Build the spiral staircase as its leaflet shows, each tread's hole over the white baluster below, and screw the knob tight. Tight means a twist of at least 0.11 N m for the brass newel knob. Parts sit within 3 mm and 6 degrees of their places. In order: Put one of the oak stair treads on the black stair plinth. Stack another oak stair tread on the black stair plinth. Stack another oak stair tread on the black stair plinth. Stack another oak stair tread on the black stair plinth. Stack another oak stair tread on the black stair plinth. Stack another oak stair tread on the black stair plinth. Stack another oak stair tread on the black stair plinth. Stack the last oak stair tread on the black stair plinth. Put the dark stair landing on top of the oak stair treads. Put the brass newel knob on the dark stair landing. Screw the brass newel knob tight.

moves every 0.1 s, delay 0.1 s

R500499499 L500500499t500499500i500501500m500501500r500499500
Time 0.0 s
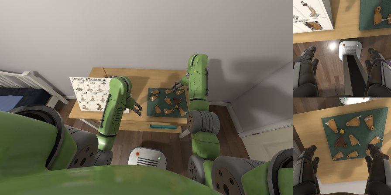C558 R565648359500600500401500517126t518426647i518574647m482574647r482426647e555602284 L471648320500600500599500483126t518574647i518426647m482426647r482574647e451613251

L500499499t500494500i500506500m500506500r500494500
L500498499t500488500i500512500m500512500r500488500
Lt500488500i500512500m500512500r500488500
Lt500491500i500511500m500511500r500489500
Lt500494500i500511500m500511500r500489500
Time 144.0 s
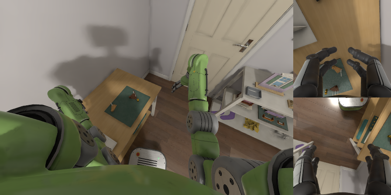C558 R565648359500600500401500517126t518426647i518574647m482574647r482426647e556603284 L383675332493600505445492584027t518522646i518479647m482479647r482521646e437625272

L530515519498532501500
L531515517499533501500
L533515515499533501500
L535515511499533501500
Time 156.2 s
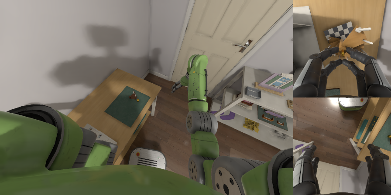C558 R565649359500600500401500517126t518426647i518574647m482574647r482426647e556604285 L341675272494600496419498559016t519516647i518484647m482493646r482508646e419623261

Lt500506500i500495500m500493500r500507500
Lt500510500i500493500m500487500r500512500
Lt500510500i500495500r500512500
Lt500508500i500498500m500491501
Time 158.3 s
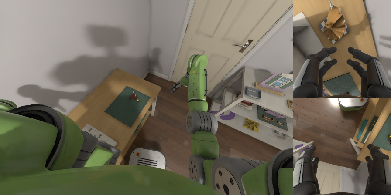C558 R565649359500600500401500517126t518426647i518574647m482574647r482426647e556604284 L351656296496600497453501588027t519522646i518479647m482479647r482521646e422613268

L529508535501526498500
L533509533501527499500
L535510531501527499500
L536511530500526499500
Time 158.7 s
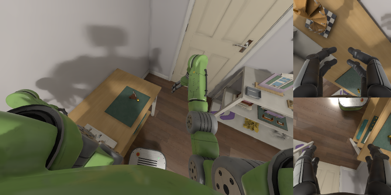C558 R565649359500600500401500517126t518426647i518574647m482574647r482426647e556604284 L362659310496600498486501599027t519522646i518479647m482479647r482521646e427614270

L535512530500526498500
L535512529501527498500
L534512529501527499500
L533512529501526499500
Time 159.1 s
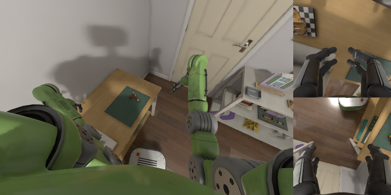C558 R565649359500600500401500517126t518426647i518574647m482574647r482426647e556604284 L379665325498600499531501595027t519522646i518479647m482479647r482521646e434616272

L534512530501526499500
L534512530501527499500
L533511530502527499500
L532512531502526499500
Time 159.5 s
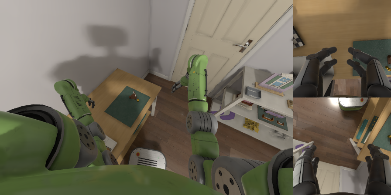C558 R565649359500600500401500517126t518426647i518574647m482574647r482426647e556604284 L393671338499600501566500575027t519522646i518479647m482479647r482521646e438618275

L531512531502526499500
L531512531502527499500
L531512532502527499500
L531511532502527500500
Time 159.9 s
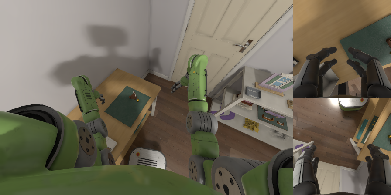C558 R565649359500600500401500517126t518426647i518574647m482574647r482426647e556604284 L407677352501600502590499543027t519522646i518479647m482479647r482521646e439619281

L531511532502526500500
L531512532502526500500
L532512532502527500500
L533512531502526499500
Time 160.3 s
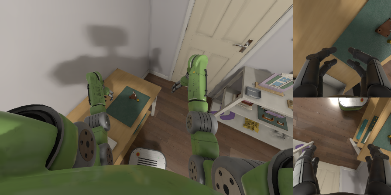C558 R565649359500600500401500517126t518426647i518574647m482574647r482426647e556604284 L420682367501600503600499505027t519522646i518479647m482479647r482521646e441618291

L536512527503525499500
L538513523503525500500
L541514518503524500500
L542513515503523500500
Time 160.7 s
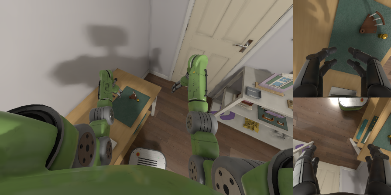C558 R565649358500600500401500517126t518426647i518574647m482574647r482426647e556604284 L437689377503600504595498468027t519522646i518479647m482479647r482521646e446618298

L538512512502521500500
L533511511502518500500
L526510509502513500500
L518508506502509500500
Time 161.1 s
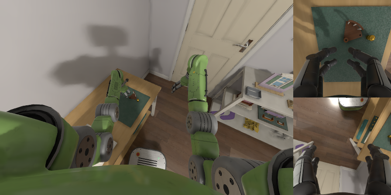C558 R565649358500600500401500517126t518426647i518574647m482574647r482426647e555604284 L451694382504600505582500443027t519522646i518479647m482479647r482521646e451618303

L509504502501505500500
hold
L500499499
hold
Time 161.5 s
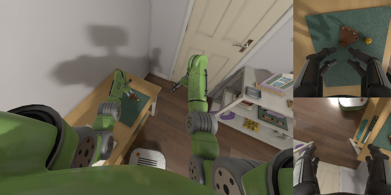C558 R565649358500600500401500517126t518426647i518574647m482574647r482426647e555604284 L454695383504600505580500440027t519522646i518479647m482479647r482521646e452618304

L500501498
L500509497500499500500
L500517495500497500500
L500523496
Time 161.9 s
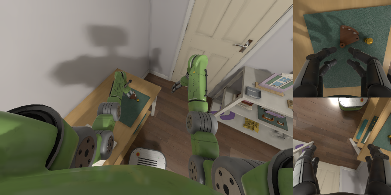C558 R565649358500600500401500517126t518426647i518574647m482574647r482426647e555604284 L454699383504600505581500441027t519522646i518479647m482479647r482521646e452619303

L500525498
L500522499
L500518499t500498500i500502500m500501500r500498500
L500513498t500497499i500506498m500506498r500495499
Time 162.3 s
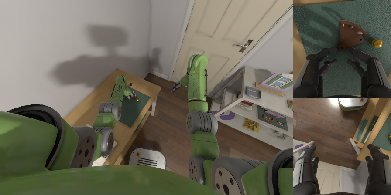C558 R565649358500600500401500517126t518426647i518574647m482574647r482426647e556604284 L454709382504600505582500442027t519522646i518479647m482479647r482521646e452621306

L500509498t500499500i500502500m500501500r500499500
L500504499t500496499i500506498m500507498r500495498
Lt500492498i500512496m500512496r500489496
Lt500499500i500501500m500501500r500499500
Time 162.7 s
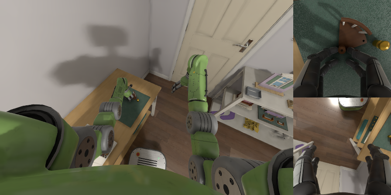C558 R565649358500600500401500517126t518426647i518574647m482574647r482426647e555604284 L454712382504600506581500442016t519517645i518485645m482486645r482515645e452622306

L500499498t500503501i500496502m500498502r500502502
Lm500499503r500501503
hold
Li500499500m500505500r500496500
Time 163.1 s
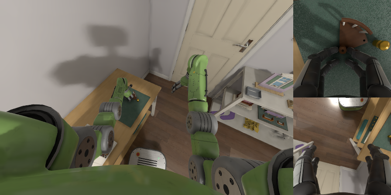C558 R565649358500600500401500517126t518426647i518574647m482574647r482426647e555604284 L454712382504600506581500442022t519520646i518482647m482487647r482515647e452622306

Lm500505500r500495500
Lm500505500r500495500
Lm500505500
Lm500505500r500495500
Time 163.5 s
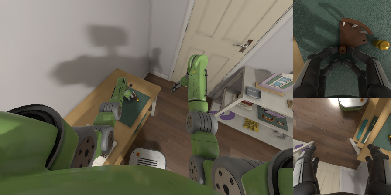C558 R565649358500600500401500517126t518426647i518574647m482574647r482426647e555604284 L454712382504600506581500442022t519520646i518482646m482492647r482510647e452622306

Lm500504500r500495500
Lm500501500r500497500
Lt500493498i500511497m500511495r500490495
Lt500498500i500502500m500502499r500496499
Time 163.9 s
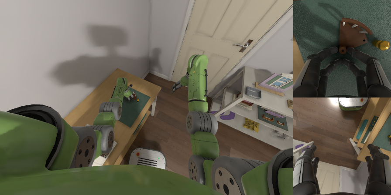C558 R565649358500600500401500517126t518426647i518574647m482574647r482426647e555604284 L454712382504600506581500442020t519519646i518483646m482494647r482507647e452622306

Lt500496501i500504501r500497500
Lt500498500i500503499m500507497r500494498
Lt500490496i500515494m500518491r500483491
Lt500484492i500524487m500527484r500474484
